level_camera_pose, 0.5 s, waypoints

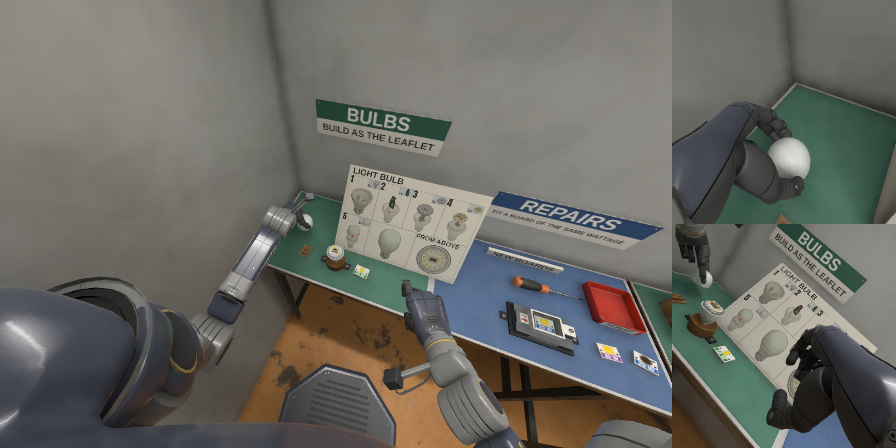R 169 551 193, -3 88 47, -6 -47 88, 20, tips 16 22 106, 17 71 107, 6 44 74, -10 40 66, -22 39 59. L -117 624 523, 39 88 25, 53 0 -85, 50, tips 15 -13 124, 24 -76 125, 6 -79 125, -10 -42 57, -22 -41 52. Base. Camera 704, 0 78 63, 100 0 0
R542638298497588547494453588020t500500500i500500500m500500500r500500500l500500500 L471656381539588525553500415050t500500500i500500500m500500500r500500500l500500500 B500500500

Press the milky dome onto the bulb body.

Ri500500499 L483641366542588521544500410035t502485498i499508499m500508498r500499499l501501500
